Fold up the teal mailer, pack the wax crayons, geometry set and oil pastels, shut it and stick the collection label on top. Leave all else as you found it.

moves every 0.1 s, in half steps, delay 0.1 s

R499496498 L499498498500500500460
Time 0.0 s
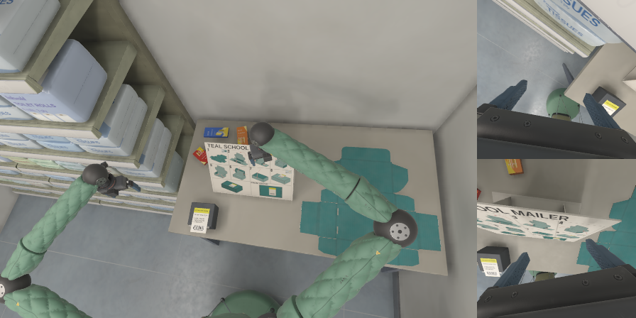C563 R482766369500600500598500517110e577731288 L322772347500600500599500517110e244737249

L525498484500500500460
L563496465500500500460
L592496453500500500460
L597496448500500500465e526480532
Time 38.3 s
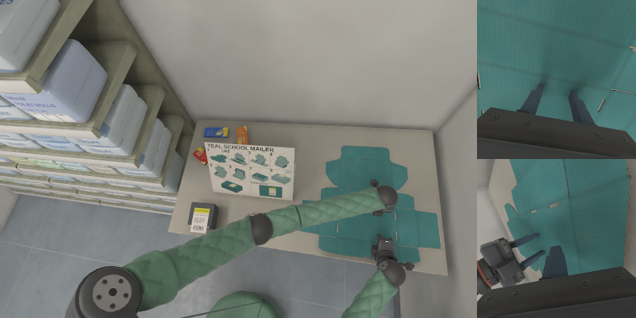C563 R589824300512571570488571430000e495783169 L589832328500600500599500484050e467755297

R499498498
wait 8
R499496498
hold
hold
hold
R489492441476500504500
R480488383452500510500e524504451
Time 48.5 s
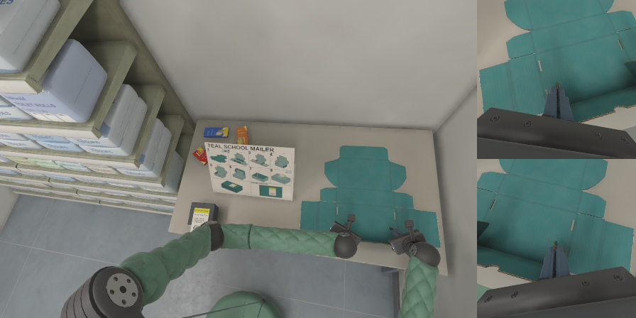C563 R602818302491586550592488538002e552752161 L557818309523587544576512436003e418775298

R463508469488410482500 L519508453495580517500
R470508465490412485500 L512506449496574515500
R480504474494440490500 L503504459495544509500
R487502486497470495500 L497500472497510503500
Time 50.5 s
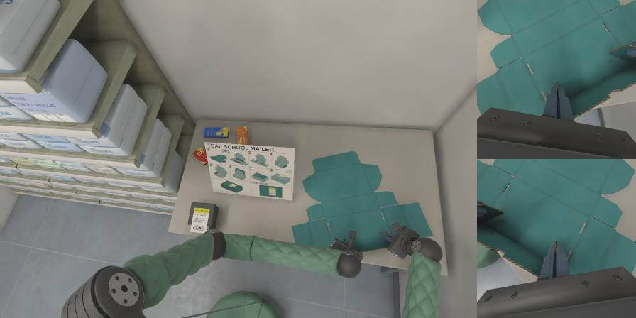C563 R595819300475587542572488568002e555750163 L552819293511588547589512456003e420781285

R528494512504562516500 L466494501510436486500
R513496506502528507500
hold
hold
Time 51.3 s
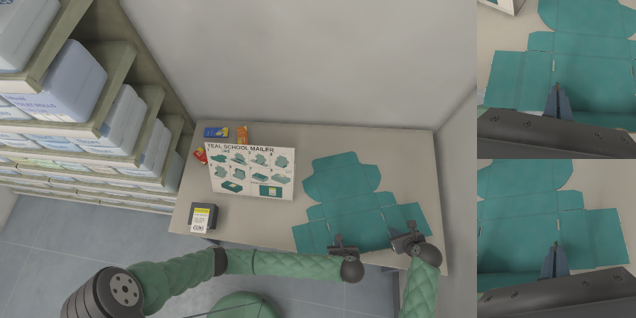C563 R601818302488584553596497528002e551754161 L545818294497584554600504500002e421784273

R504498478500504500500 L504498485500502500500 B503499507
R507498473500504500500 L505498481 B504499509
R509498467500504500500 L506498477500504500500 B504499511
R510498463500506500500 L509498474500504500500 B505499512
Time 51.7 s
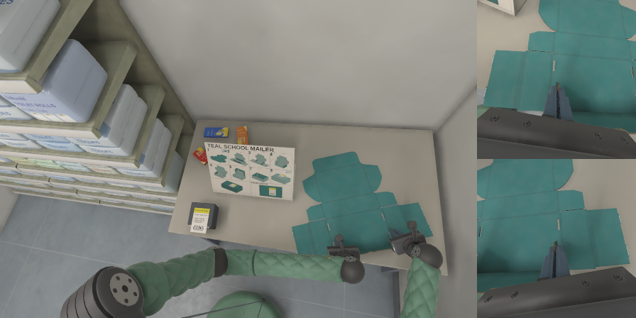C563 R602818302487584553596497528002e552755160 L545818294496584554600504501002e422784272

R512498458500506500500 L510498470500506500500 B506499514
R513498452500506500500 L511498466500506500500 B507500516
R512498449500508500500 L512498464500506500500 B507499517
R513498445500508500500 L511498459500506500500e519498491 B507499518
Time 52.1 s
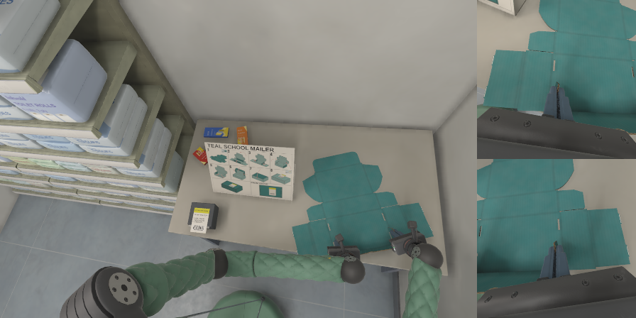C563 R602818302488584553596497528002e556756159 L545818294496584554600504501002e422785271

R514498442500508500500 L512498456500508500500 B508499519
R515498438500508500500 L515498454500508500500 B509499521
R518498434500510500500 L515498452498508499500 B509498522
R518498432500510500500 L516498450498508499500 B509498523
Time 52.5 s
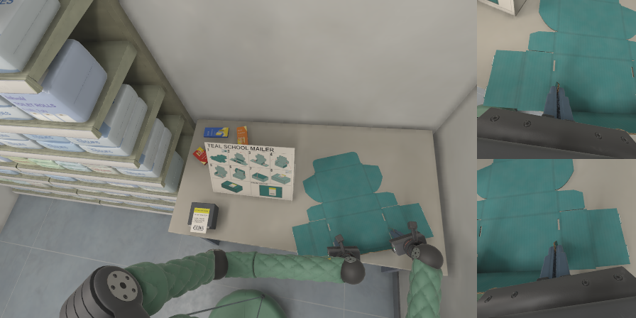C563 R602818302488584553596497528002e561757156 L545818293496584555600504501002e422785270

R519498431500510500500 L516498448500510500500 B510499524
R520498429500510500500 L517498447500510500500e522498487 B510499524
R520498427500510500500e506494439 L517498447500510500500e522498487 B511498525
R518498426500510500500 L517498447500510500500e523498485 B510498525
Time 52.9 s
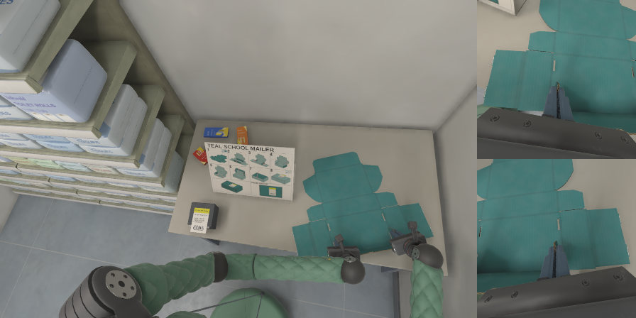C563 R602818302488584553596497527002e567757154 L545818293496584554600504501002e422785268

R521498425500510500500 L519498447500510500500e521498483 B510499525
R518498426501510498500 L517498445500510500500e521498483 B510499524
R518500426500510500500 L517498445498510499500 B511499524
R518500426500510500500 L517498445498510499500 B511498525
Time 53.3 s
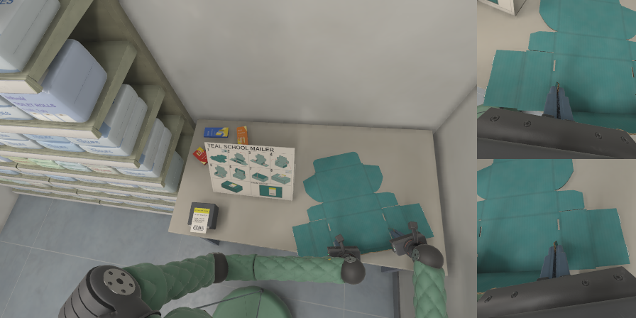C563 R602818301488584553596496527002e574756151 L546818293496584555600504501002e422786267

R520498429500510500500 L518498449500508500500 B510498524
R519498431500508500500 L518498451500508500500 B509499524
R517498432500508500500 L515498452500508500500 B509499523
R513498437500508500500 L513498454500508500500e517498490 B509498521
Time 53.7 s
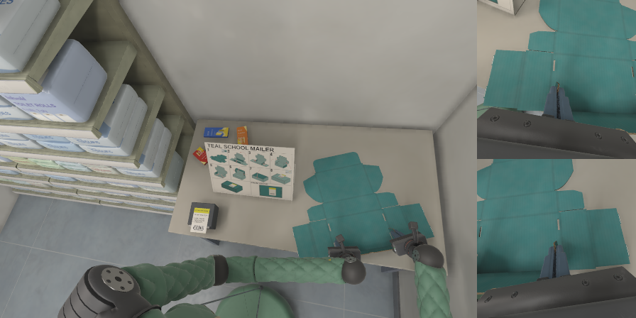C563 R602818301488584553596497527002e581753150 L546818293496584554600504501003e422786265

R514498440500510500500 L513498454500508500500 B509499521
R515498444500508500500 L514498458500508500500 B508499519
R513498445500508500500 L511498459500506500500 B507499518
R511498451500506500500 L509498465500506500500 B507499516
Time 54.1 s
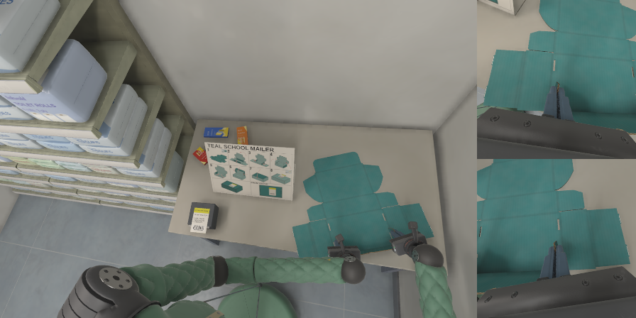C563 R602818301488584553596497527002e587750150 L546818293497584554600504501002e422786264

R510498455500506500500 L509498467500506500500 B507499515
R511498461500506500500 L510498472500506500500 B505499514
R507498467498504499500 L507498475 B504499512
R504498472500504500500 L504498478500502500500 B504499510
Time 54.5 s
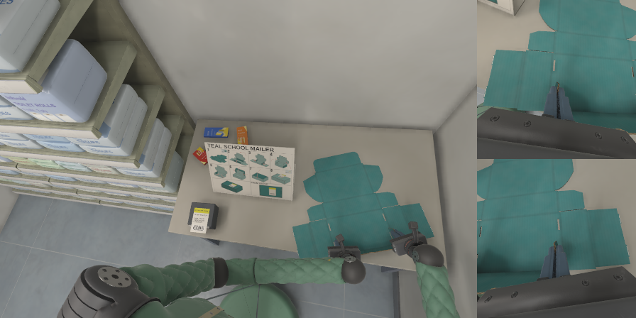C563 R602818301488584553596497527002e591747149 L546818293497584554600504501002e422786263

R504498476500504500500 L502498484500504500500 B504500507
R503498482 L503498488 B503500506
R501498490 L500498492e513496506 B502500504
R500498494 L499498496
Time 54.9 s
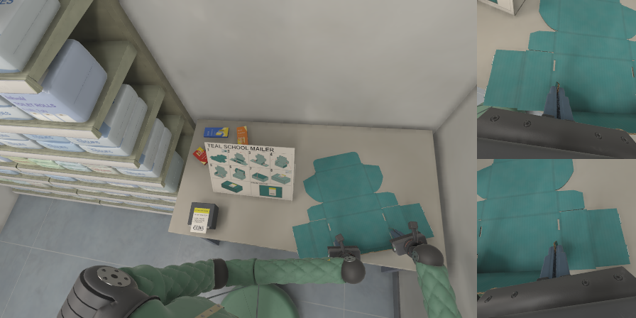C563 R602818302488584553596497528002e594745150 L546818294497584554600504501002e422786262

hold
L498498499
hold
hold
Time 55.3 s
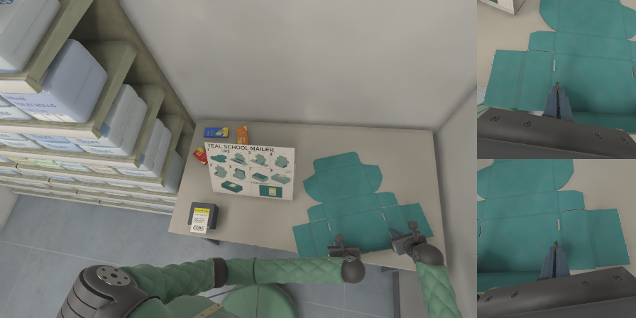C563 R602818302487584553596497528002e594745150 L546818294496584554600504501002e422786263

R498496499500500500522 L498498499500500500522
hold
L498496499
hold
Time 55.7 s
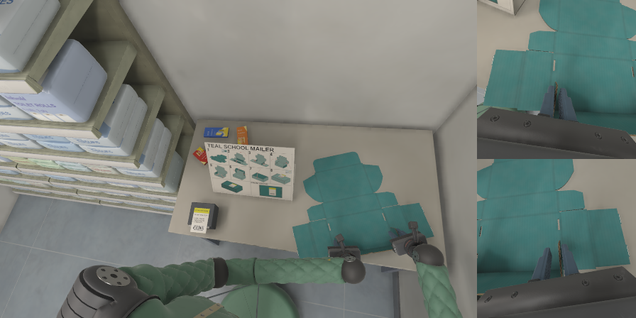C563 R602818302487584553596497528024e594745150 L546818293496584554600504501021e422786263

hold
hold
R496494499 L496496499
R506472491496508501500 L491472489497492497500
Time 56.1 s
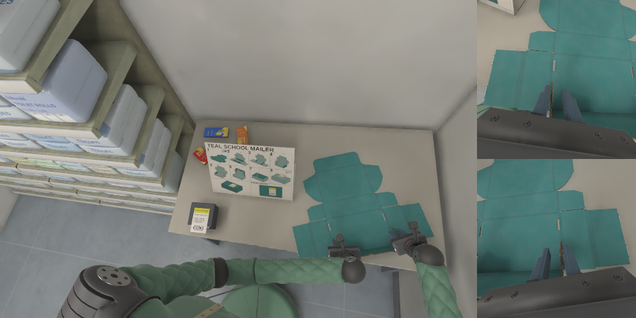C563 R602817302487584553596497528024e594744150 L546817293496584554600504501024e422786263

R522436481489518501500 L480436474493480494500
R534432505482520499500e512496530 L465434491483478493500
R534466549469512498500e504524599 L447468533471488494500e480504497
R533494586462506496500 L435496569462494494500e465506515
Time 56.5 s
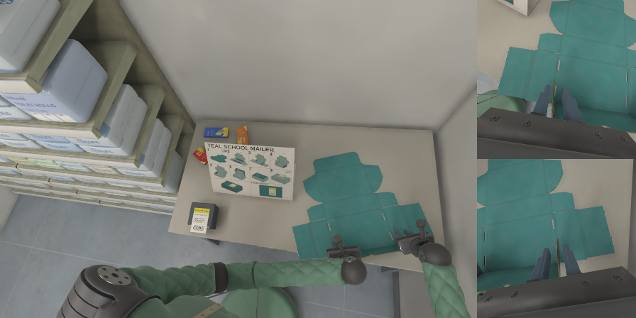C563 R607808300492587548598499519024e597742150 L542808291494587548599501511024e422787258

R537502601458502493500 L432504583460496493500e466504518
R538506604458502493500 L429508584460496495500e471502517
R537520599462502494500 L430522580464498496500e472500519
R536536597467502493500 L431538579468498497500e472500526
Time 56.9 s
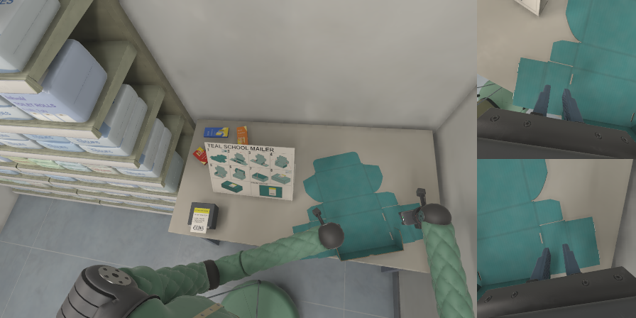C563 R615809319496597522599500516024e598745182 L529809307497598522599500514024e413788261

R534552594473502493500 L433554577474498497500e473500530
R530554587479500492500 L441556571480500499500
R516536554 L460538547488500499500
R503510519497500495500 L485512517
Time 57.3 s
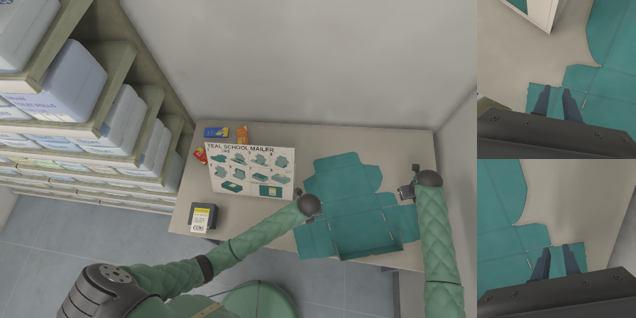C563 R623820339500600502599500515024e592744217 L515820323498600501599502515024e405789265

hold
hold
R499496498500500500500
R498498501
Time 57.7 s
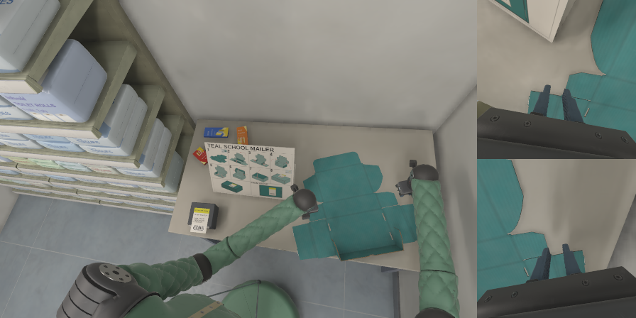C563 R623821342502600500599498515024e591743220 L514821325499600500599501515024e404789266

L496500505
L496500505
hold
hold
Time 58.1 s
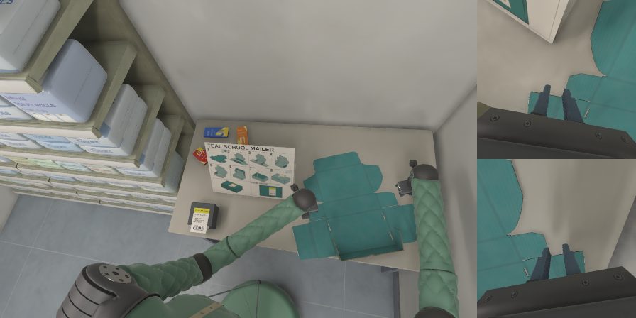C563 R623822342502600500599498515024e591743221 L513822326499600500599501515024e404788266

hold
hold
R495526496500500500476 L501528498500500500476
R491554495 L502554499
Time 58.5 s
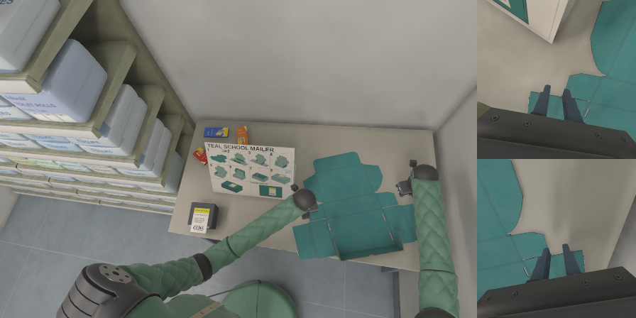C563 R623821342502600500599498515024e591743221 L514822326499600500599501515024e404788266

R487558494 L504556499500502500500
R486536496 L508538500
R481518495 L516518500500500500500
R472502495 L523504500
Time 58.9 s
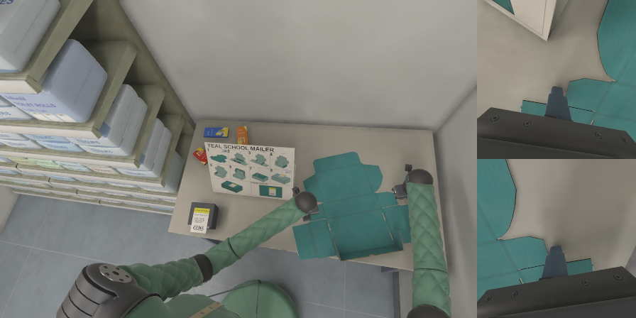C563 R622832341501600500599499515000e587746222 L515832326498600500599502514000e405789265

R478494496 L518494501
R490486497 L506488500
R487476501 L508478500
R485470500 L510468501501500496500
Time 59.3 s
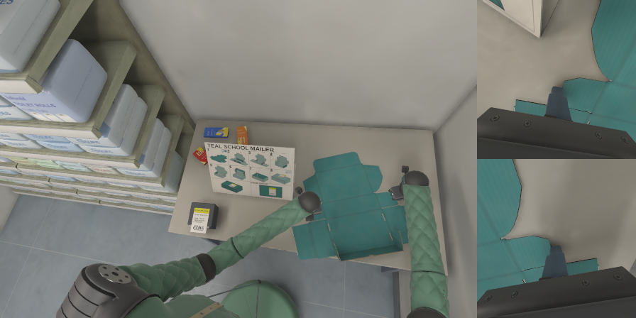C563 R619832340502600500599498515000e587747220 L517832326497600499599503515000e408788266

R480464499499500510500 L514460502501500488500
R476460498499500518500 L516460502505500481500e499500504
R469462500509500529500 L522462502515500475500
R465466499517502536500 L528464504527498470500
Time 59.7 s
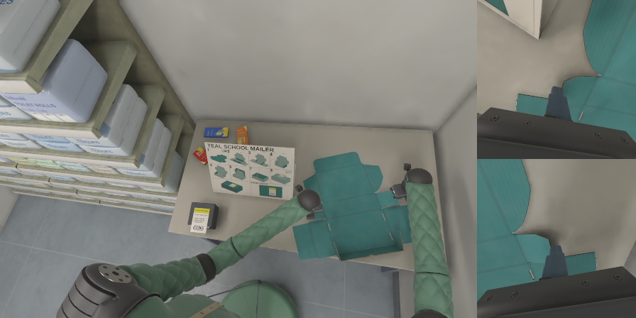C563 R618825340498600500599502514000e589746219 L519826326502600501599498515000e407788266

R461476498523504537500 L534472505531496471500
R455484496523506535500 L538480506533494472500
R450490495517506529500 L547488509525494476500
R444490493510504524500 L552492508516496479500
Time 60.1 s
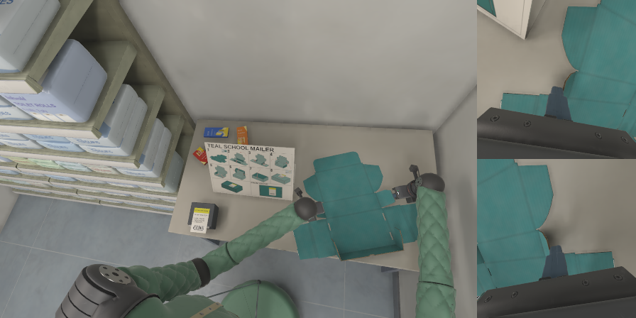C563 R611820340474595514596524514000e588750212 L526820328521596521596476514000e402790261

R442492492505502520500 L552492508509498482500
R446492493500500515500 L545492508504500485500e528494510
R444498493 L547498509e540492519
R442506492500500500500 L552506508500500500500e556488524
